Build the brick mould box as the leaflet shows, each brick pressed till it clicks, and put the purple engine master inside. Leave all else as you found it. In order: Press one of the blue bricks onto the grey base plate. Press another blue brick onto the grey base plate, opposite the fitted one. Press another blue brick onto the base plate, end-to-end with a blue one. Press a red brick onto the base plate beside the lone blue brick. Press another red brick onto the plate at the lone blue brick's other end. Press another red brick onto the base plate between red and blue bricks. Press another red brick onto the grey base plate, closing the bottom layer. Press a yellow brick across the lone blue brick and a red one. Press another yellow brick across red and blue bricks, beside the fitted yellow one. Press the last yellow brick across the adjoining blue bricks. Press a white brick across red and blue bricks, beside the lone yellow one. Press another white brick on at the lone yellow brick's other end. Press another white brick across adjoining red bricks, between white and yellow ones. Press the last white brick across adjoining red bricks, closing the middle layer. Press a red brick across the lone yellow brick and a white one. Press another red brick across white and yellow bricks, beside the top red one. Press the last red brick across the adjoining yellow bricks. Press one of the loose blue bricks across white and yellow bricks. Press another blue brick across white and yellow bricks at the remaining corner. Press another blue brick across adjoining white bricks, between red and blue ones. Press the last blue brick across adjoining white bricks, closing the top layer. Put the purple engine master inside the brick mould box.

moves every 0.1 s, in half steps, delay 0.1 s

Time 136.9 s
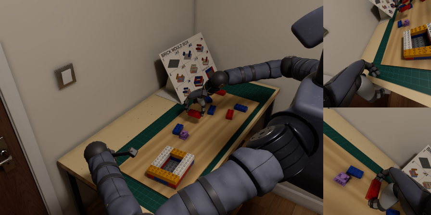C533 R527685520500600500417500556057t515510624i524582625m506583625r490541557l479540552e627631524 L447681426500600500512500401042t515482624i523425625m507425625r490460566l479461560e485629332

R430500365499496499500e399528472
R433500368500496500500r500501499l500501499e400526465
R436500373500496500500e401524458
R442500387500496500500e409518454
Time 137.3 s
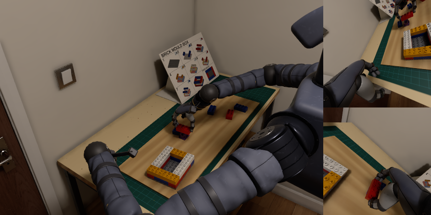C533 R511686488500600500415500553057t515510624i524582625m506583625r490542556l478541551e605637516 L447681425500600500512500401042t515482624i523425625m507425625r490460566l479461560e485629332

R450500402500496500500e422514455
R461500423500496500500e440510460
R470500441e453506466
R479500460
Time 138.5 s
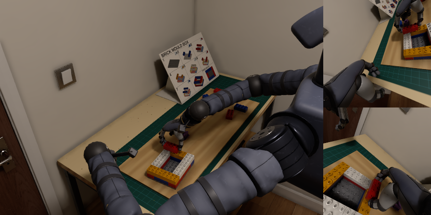C533 R502688470497600498414498552057t515510624i524582625m506583625r490542556l478541551e591641506 L447681425500600500512500401042t515482624i523425625m507425625r490460566l479461560e485629332

R500508500
hold
hold
R500518500
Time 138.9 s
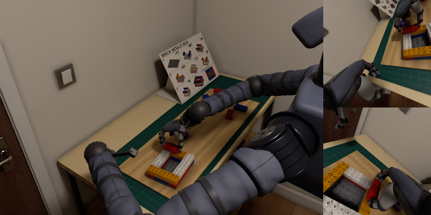C533 R502688470496600498414498552057t515510624i523582625m506583625r490542556l478541551e591642506 L448681425500600500512500401042t515482624i523425625m507425625r490460566l479461560e485629332

R500530500
R501538501
R501542501
R501540501
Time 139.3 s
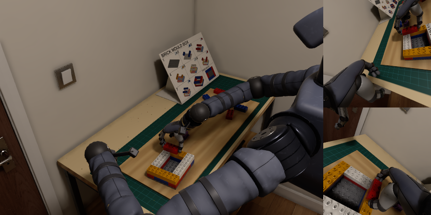C533 R501689470495600498414497552057t515509624i523582625m506582624r490542556l478541551e591643505 L448680425499600500512500401042t515482624i523425625m507425625r490460566l479461560e485629332

R501542501
hold
hold
R504522501t501518498i500492499m500493499
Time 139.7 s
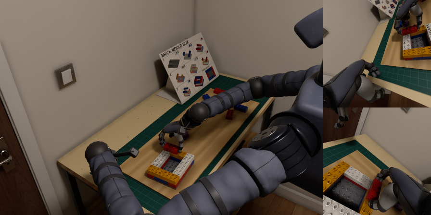C533 R501690470496600497414498552057t515509624i523582625m506582624r490542556l478541551e591643505 L448680425499600500512500401042t515482624i523425625m507425625r490460566l479461560e485629332

R504504501t501500500i500500501m500499500
R501498501t500498500i500501500m500501500
R501496501t500497500i500502500m500502500e499492504
R503482500t500497500i500503500m500503500e498486506
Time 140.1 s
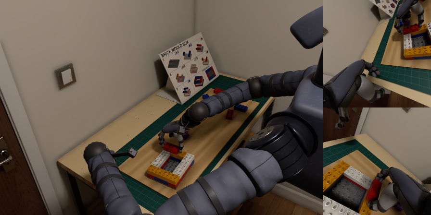C533 R501689470497600498414499552062t515506624i524584625m506584624r490542556l478541551e591642506 L447681425500600500512500401042t515482624i523425625m507425625r490460566l479461560e485630332

R504470501t500493500i500507500m500508500r500499502l500499501e499484507
R509472508t500494500i500507500m500508501r500497503l501497503
R518480519500498500500t500497501m500505501r500499506l501499505
R538488536500496500500r500499504l501499504
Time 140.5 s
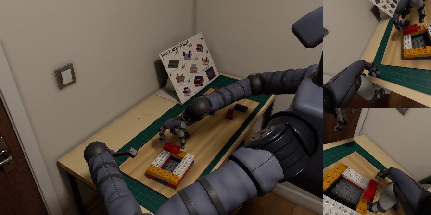C533 R504683473497600498414498551077t515500624i524591625m506592625r490540561l479539555e593639508 L447681425500600500512500401042t515482624i523425625m507425625r490460566l479461560e485629332

R556496555500496500500t500501500r500500503
R578500575501494499500t500501500r500500502l500500502e592486553
R595500592501494499500r500500502l500500502e615474557
R602500602500492497500r500500502e632468550
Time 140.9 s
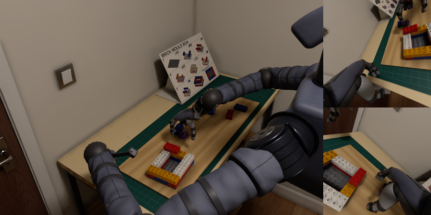C533 R522683490497600499412498547075t515501625i524592625m506592625r490540563l479539558e612636519 L447681425500600500512500401042t515482624i523425625m507425625r490460566l479461560e485630332

R608500604500492497500r500500502l500500502e643464538
R610500605501492499500r500500502e645458524
R610500605501492499500e641452510
R608500607500492497500r500500501e633446498
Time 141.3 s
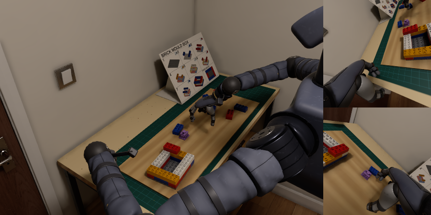C533 R543683511498600499409499542075t515501625i524592625m506592625r490540565l478539559e644627525 L447681425500600500512500401042t515482624i523425625m507425625r490460566l479461560e485629332

R608500607500492497500e621444487
R604500603501494499500
R599502596500494500500
R584516580500494500500
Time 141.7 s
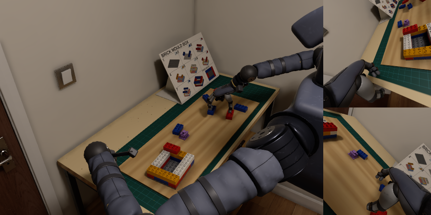C533 R566683533499600499407500537075t515501625i524592625m506592625r490540566l478539559e667616521 L447681425500600500512500401042t515482624i523425625m507425625r490460566l479461560e485629332

R566532564501496499500
R542550543501496499500
R526556525
R512538511
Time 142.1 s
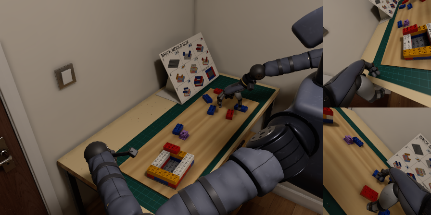C533 R577693543500600500406500534075t515501625i524592625m506592625r490540566l478539559e672616518 L447681425500600500512500401042t515482624i523425625m507425625r490460566l479461560e485629332

R504514504
hold
hold
R499516499t500503500i500496500m500496500
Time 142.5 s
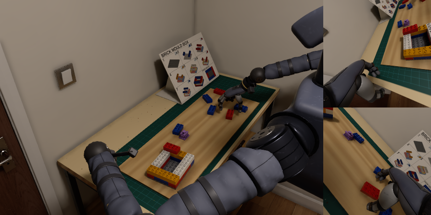C533 R577694544500600500406500534075t515501625i524592625m506592625r490540566l478539559e672616518 L447681425500600500512500401042t515482624i523425625m507425625r490460566l479461560e485629332

R499530499t500511500i500488500m500488500
R500528500m500488500
R500516500t500510500i500489500m500488500
Rt500509500i500488500m500488500
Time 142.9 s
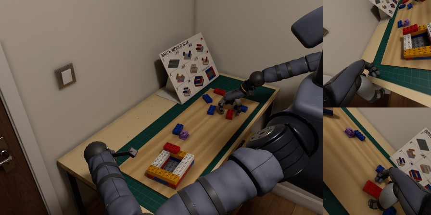C533 R577700544500600500406500534052t515512625i524580626m506579625r490540566l478539559e671618519 L447681426500600500512500401042t515482624i523425625m507425625r490460566l479461560e485629332

Rt500510500i500488500m500488500
Rt500510500i500487500m500488500
R499494499t500510500i500494500m500494500
R492462491500496500500t500511500i500494500m500494500
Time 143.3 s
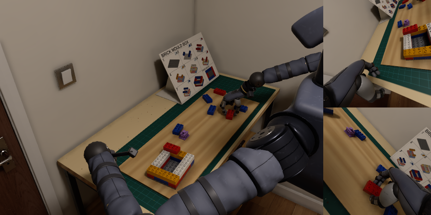C533 R577699543500600500406500534029t515522625i524566626m506566626r490540566l478539559e671618519 L447681426500600500512500401042t515482624i523425625m507425625r490460566l479461560e485629332

R483428480500490500500t501505499i500496499m500497499
R469422459500480500500t502516495i499490497m500491496r500501498l501500498
R455436439499470499500t503527490i498485495m499485493r500500497
R438460416500460497500t503530489i497485494l501501497e461500519
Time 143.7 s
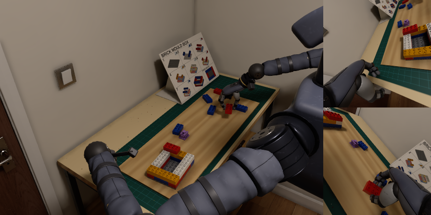C533 R571685535500600500402500521026t515523624i524564626m506565625r490540564l479539558e671615519 L448681425500600500512500401042t515482624i523425625m507425625r490460566l479461560e485629332

R423480400500452500500t503532488i497483494m499484493r500500497
R414492389500446500500t503532489r500500497l501500498
R412498382500442500500t503531489r500500497l500500498
R412500379500442500500r500500497l500500498
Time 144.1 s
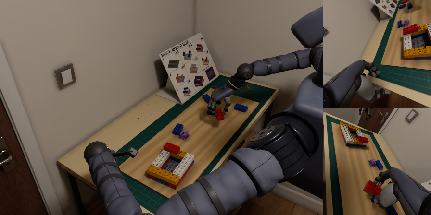C533 R550682508500600501403500475025t515524624i523564625m505564625r490540560l479540555e654620525 L447681425500600500512500401042t515482624i523425625m507425625r490460566l479461560e485630332

R414500380497442500500
R412500382497442500500r500501497l500501498e376524505
R412500382500444500500e364516494
R415500385500446500500
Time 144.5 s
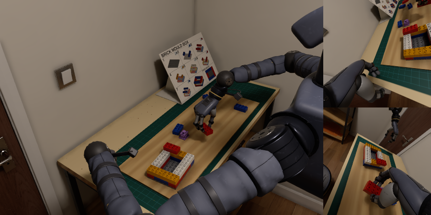C533 R534682485501600500419501441025t515524624i523564625m505564625r490541558l479541553e626625526 L447681426500600500512500401042t515482624i523425625m507425625r490460566l479461560e485629332

R420500391500448500500r499501499l500501498
R434498409499456501500
R449498428499466501500
R466500454499478501500r500501499
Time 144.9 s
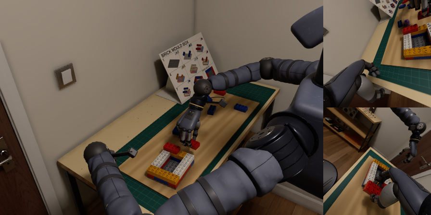C533 R519682465501600500444500417025t515524624i523564625m505564625r490542557l478542551e602629518 L447681425500600500512500401042t515482624i523425625m507425625r490460566l479461560e485629332

R480500471499486501500
R492500488
hold
hold
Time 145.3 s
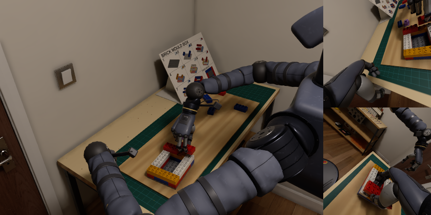C533 R516682461500600499449500414025t515524624i523564625m505564625r490542556l478542551e597630516 L447681425500600500512500401042t515482624i523425625m507425625r490460566l479461560e485629332

R500498500
hold
hold
R499510499501498499500
R499520499500494497500
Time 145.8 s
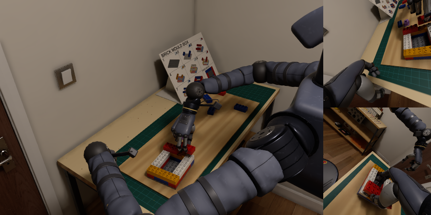C533 R516683461501600500449500414025t515524624i523564625m505564625r490542556l478542551e597630515 L447681425500600500512500401042t515482624i523425625m507425625r490460566l479461560e485629332

R497524500t502531489r500501500
R496520502e496504496
R499518501
R500514500
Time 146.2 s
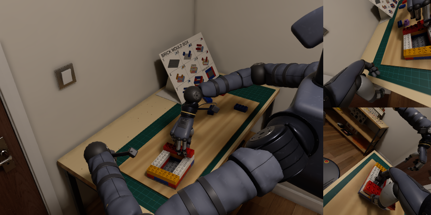C533 R515687461502600499451500413025t515524624i523564625m505564625r490543556l478542551e596632514 L447681425500600500512500401042t515482624i523425625m507425625r490460566l479461560e485629332

R500508500
hold
hold
R500516500
R500528500
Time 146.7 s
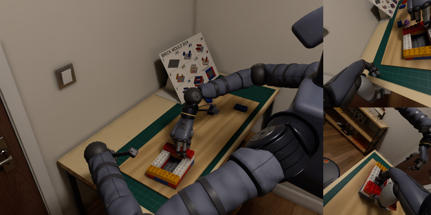C533 R515688461501600499451500413025t515524624i523564625m505564625r490543556l478542551e596633514 L448681425500600500512500401042t515482624i523425625m507425625r490460566l479461560e485629332

R501534501
R500540503
R500538503
R502538504
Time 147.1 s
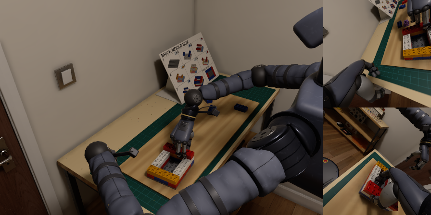C533 R515690460500600499451499413025t515522624i523562624m505562623r490543556l478542551e596634513 L448680425499600500512500401042t515482624i523425625m507425625r490460566l479461560e485629332

hold
hold
R503518505t502527493i499489497m500490497
R503502505t501509498i500496499m500497499
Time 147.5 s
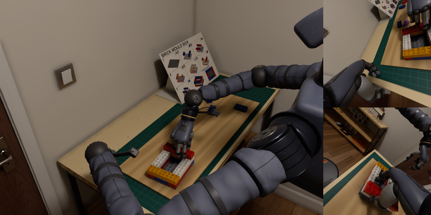C533 R515690460500600499451499413025t515521624i523562624m505562623r490543556l478542551e596634513 L448680425499600500512500401042t515482624i523425625m507425625r490460566l479461560e485630332

R502498504t500499500i500501500m500500499
R502496504t500497500i499502500m500501500
R503482503t499497500i499503500m500502500
R503468503t500496500i500503500m500503500
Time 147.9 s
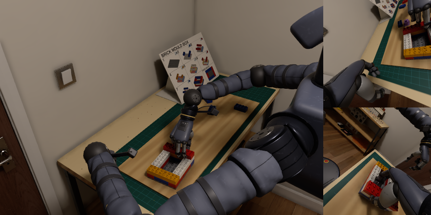C533 R515689461502600499451500413030t515519624i523565625m505564624r490543556l478542551e596633514 L447681425500600500512500401042t515482624i523425625m507425625r490460566l479461560e485629332

R503462508500502500500t500491500i500514500m500516500r500498503l500499503e505476512
R507466517499506499500t500485500i501522501m500522502r500497504e512476516
R513478533499512499500t500483500i500524501m501524502r500498506l501498506
R523490550500518500500t500489500i500516500m501516501l500499503
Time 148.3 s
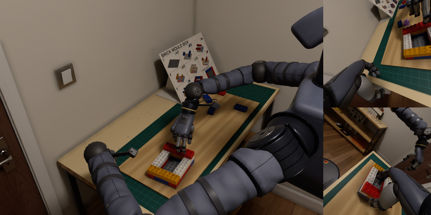C533 R517681465502600499447500415067t515504624i524587626m505586626r490540560l478540554e599629517 L447681425500600500512500401042t515482624i523425625m507425625r490460566l479461560e485630332

R530496569500524500500
R536500586500530500500m500503499r500500502l500500502
R544502604500536500500r500500502e588486530
R552502619500542500500r500500502e597482527
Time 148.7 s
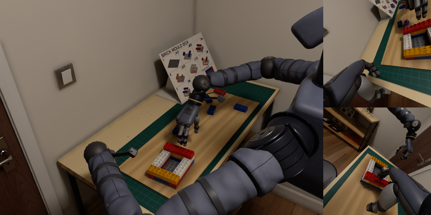C533 R523681480501600499432500427079t515499624i523594625m506594625r490540563l478539557e615627523 L447681425500600500512500401042t515482624i523425625m507425625r490460566l479461560e485629332

R557500631501546501500r500500502l501500502e602482521
R559500638501550501500e600480514
R558498640500550500500
R558498640501550499500
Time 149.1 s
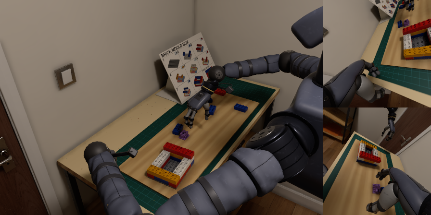C533 R535681509500600499410499455080t515499624i523594625m506594625r490540566l479539559e636623527 L448681425500600500512500401042t515482624i523425625m507425625r490460566l479461560e485629332

R558500640501550499500
R558502640500548500500
R559502641501548501500
R561500639503550500500e531484498
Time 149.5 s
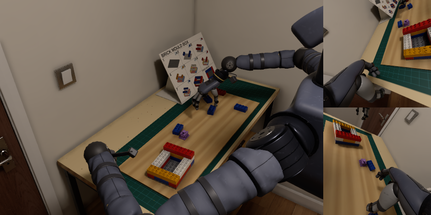C533 R548681540500600498400500491080t515499624i523594625m506594625r490540566l479539559e649621526 L447681425500600500512500401042t515482624i523425625m507425625r490460566l479461560e485629332

R559500638501550499500e520484499
R558498640501550499500e508490499
R555500634503548500500e499496501
R551500626503544500500e490496502
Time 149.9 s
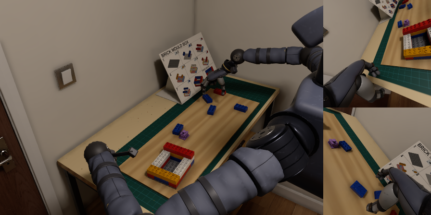C533 R561681571500600499404500529080t515499624i523594625m506594625r490540566l479539559e651618526 L447681425500600500512500401042t515482624i523425625m507425625r490460566l479461560e485629332

R545500609501538499500
R538502593501534499500
R528526573503528500500
R520550555503520500500
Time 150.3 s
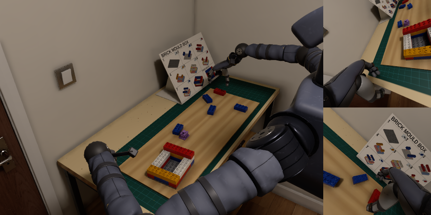C533 R571681594500600499416500555080t515499624i523594625m506594625r490540566l479539559e646620526 L447681426500600500512500401042t515482624i523425625m507425625r490460566l479461560e485629332

R515562537501512499500
R507558522501508499500
R502536510
hold
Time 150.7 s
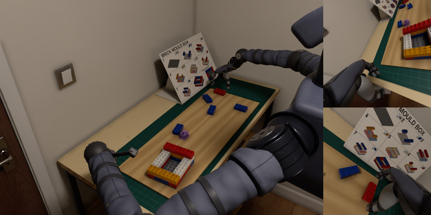C533 R574694601500600500422500562080t515499624i523594625m506594625r490540566l479539559e639625526 L447681426500600500512500401042t515482624i523425625m507425625r490460566l479461560e485629332

hold
R499500499
hold
R500504500t500504500i500496500m500496500
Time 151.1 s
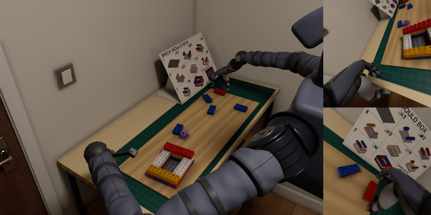C533 R574694601500600500422500562080t515499624i523594625m506594625r490540566l479539559e639625526 L447681425500600500512500401042t515482624i523425625m507425625r490460566l479461560e485629332

R500516500t500505500i500495500m500495500
R500528500t500505500m500495500
R500528500t500505500i500495500m500495500
R500516500t500505500i500495500m500495500
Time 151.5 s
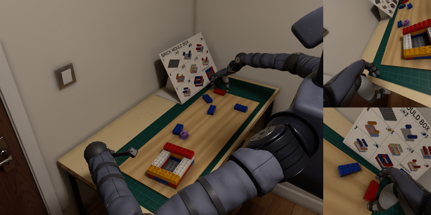C533 R574699601500600500422500562069t515505624i523588625m506588625r490540566l479539559e637628525 L447681425500600500512500401042t515482624i523425625m507425625r490460566l479461560e485629332

R499506499t500505500i500495500m500495500
Rt500504500i500495500m500495500
Rt500499500i500495500m500495500
R501494499t500506500i500498500m500498500
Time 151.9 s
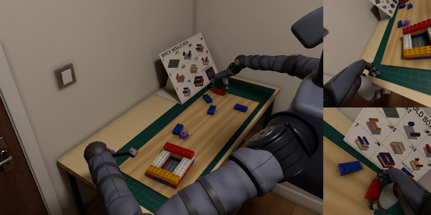C533 R574700601500600500422500562061t515508624i523584625m506584625r490540566l479539559e637628525 L447681425500600500512500401042t515482624i523425625m507425625r490460566l479461560e485629332

R498462493t501520499i500493500m500494499r500500498l500500498
R494428486t502533495i499488499m500489498r500500497
R486418471t502533494i499485498m500486497l501500497e546450506
R479432455t502533493i499483497m500483496r500500497
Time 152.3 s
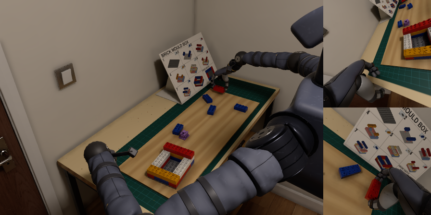C533 R572687598500600501422500562058t515511624i524583626m506583625r490540563l479539557e644621526 L447681426500600500512500401042t515482624i523425625m507425625r490460566l479461560e485630332

R469456438499498501500i499482497r500500497l501501498
R462476426i499482498l500500498
R454490411499498499500r500500497l500500498
R446496396499498499500
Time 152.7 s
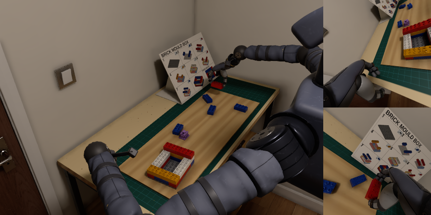C533 R564681582500600501421500561057t514510624i524583625m507583625r490540560l479540554e650617526 L447681426500600500512500401042t515482624i523425625m507425625r490460566l479461560e485630332

R437500378500496500500t503533493i498483498r500501497l500501498
R432500365499496501500e487500502
R429500360497496500500
R429500360r499501498l500501498
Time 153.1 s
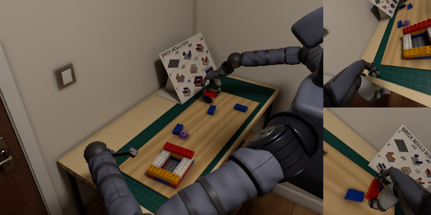C533 R550681553500600501419500559057t515511624i524583625m507583625r490541558l479541553e648617526 L447681425500600500512500401042t515482624i523425625m507425625r490460566l479461560e485629332

R429502360499498499500
R428500358500496500500e428520503
R428500358r500502499e415520499
R429500360500496500500e403526492
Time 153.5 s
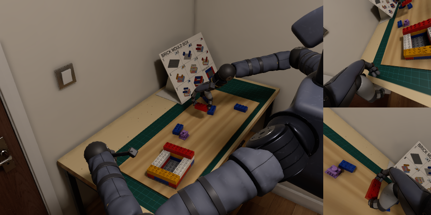C533 R536681526500600501418500557057t515511624i524583625m507583625r490542556l478541551e633622527 L448681426500600500512500401042t515482624i523425625m507425625r490460566l479461560e485630332

R428500358499496499500e394528484
R428502358499496499500e385528473
R429500360500496500500e382526462
R431500358500496500500e379524449
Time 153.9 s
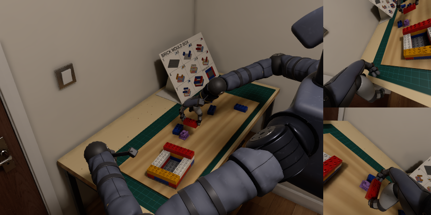C533 R520681495500600500417500555057t515511624i524583625m507583625r490543556l478541551e608628521 L447681425500600500512500401042t515482624i523425625m507425625r490460566l479461560e485629332

R429500360e380522436
R431500364499496501500e387518426
R437500375e400512422
R445500387500498500500e413508423
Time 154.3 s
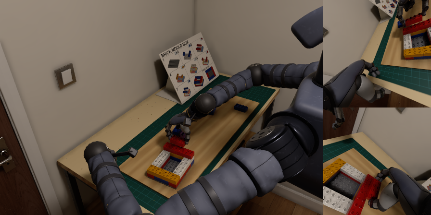C533 R505681465500600500415500553057t515511624i524583625m507583625r490543556l478541551e584632505 L447681425500600500512500401042t515482624i523425625m507425625r490460566l479461560e485629332

R452500404500498500500e429506426
R460498419e445504435
R469500435499498501500e459500447
R476506449
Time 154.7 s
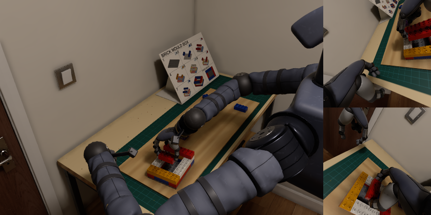C533 R495681445501600500415500552057t515511624i524583625m507583625r490543556l478541551e571633491 L447681425500600500512500401042t515482624i523425625m507425625r490460566l479461560e485629332

R484518467t504533493
R490528481
R497520492501498501500
hold
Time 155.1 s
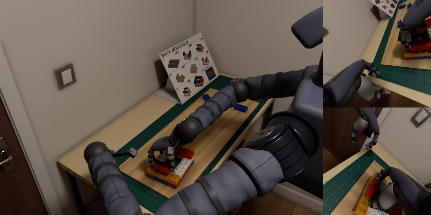C533 R492685438500600500414500552057t516510624i524583625m507583625r490543556l478541551e568635486 L447681425500600500512500401042t515482624i523425625m507425625r490460566l479461560e485629332

hold
hold
R501506501500498500500
R504512501500494500500
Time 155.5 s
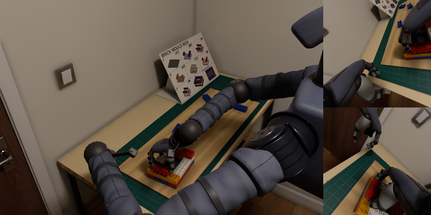C533 R492686438500600501413500550057t516510624i524583625m507583625r490543556l478541551e568635486 L447681425500600500512500401042t515482624i523425625m507425625r490460566l479461560e485629332

R504512501
R501510501t501533493
R500508503
hold
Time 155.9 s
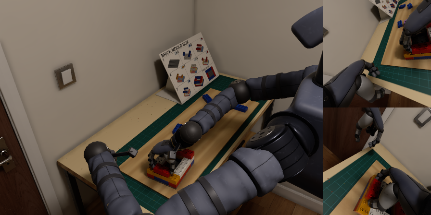C533 R492688438500600500413500549057t516510624i523583625m506583625r490543556l478541551e569636486 L448681425500600500512500401042t515482624i523425625m507425625r490460566l479461560e485629332

R501506501500500500500
hold
hold
R502504504
hold
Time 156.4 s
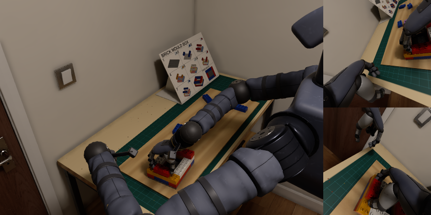C533 R492688439500600500413500548057t516510624i523583625m506583625r490543556l478541551e569636487 L447681425500600500512500401042t515482624i523425625m507425625r490460566l479461560e485629332

R502504504
hold
hold
R501516501
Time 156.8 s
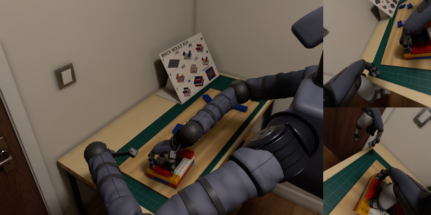C533 R492688439500600500413500549057t516510624i523583625m506583625r490543556l478541551e569636487 L447681425500600500512500401042t515482624i523425625m507425625r490460566l479461560e485629332

R500528503
R503534503
R501536501e509526492
R501538501e512530492
